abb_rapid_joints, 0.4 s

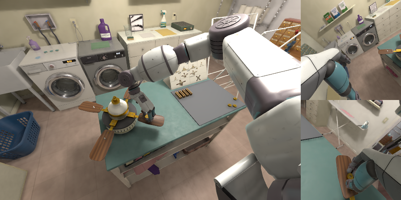R joints 112 37 -120 103 116 -89 -138, 531 -188 123, 0 0 -100, -96 -27 0, 19, tips 22 38 153, 34 79 154, 9 77 155. L joints 13 84 46 125 90 -98 31, 454 477 558, 0 0 -100, -100 0 0, 119, tips 21 14 152, 30 -130 154, 6 -130 154. Torso joints 529. Base. Head -25 46. Camera 150 -34 686, 63 -29 -72, -42 -91 0
T_ROB_R: MoveAbsJ [111.7,37.2,-120.4,102.7,116.2,-89.3,-138.0], vmax, fine, tool0;
T_ROB_R: g_MoveTo 19.4;
T_ROB_R: Set_thumb [21.7,37.8,153.2];
T_ROB_R: Set_index [34.1,78.6,154.4];
T_ROB_R: Set_middle [8.9,76.6,154.9];
T_ROB_L: MoveAbsJ [13.3,83.7,45.7,124.9,89.5,-97.8,30.5], vmax, fine, tool0;
T_ROB_L: g_MoveTo 119.0;
T_ROB_L: Set_thumb [21.4,13.5,151.9];
T_ROB_L: Set_index [29.9,-129.6,153.6];
T_ROB_L: Set_middle [5.8,-130.1,154.5];
Set_torso [529.1];
Set_base [0.0,0.0,0.0];
Set_head [-25.1,46.1];

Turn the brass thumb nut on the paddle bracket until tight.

T_ROB_R: MoveAbsJ [111.1,42.3,-119.4,101.6,123.8,-80.5,-121.2], vmax, fine, tool0;
T_ROB_R: g_MoveTo 1.8;
T_ROB_R: Set_thumb [22.3,52.0,149.6];
T_ROB_R: Set_index [32.4,71.3,152.8];
T_ROB_R: Set_middle [9.0,68.5,151.5];
T_ROB_L: MoveAbsJ [13.4,83.8,45.8,124.9,89.7,-97.9,30.6], vmax, fine, tool0;
Set_torso [528.2];
Set_base [0.0,-0.1,0.0];
Set_head [-25.0,46.1];
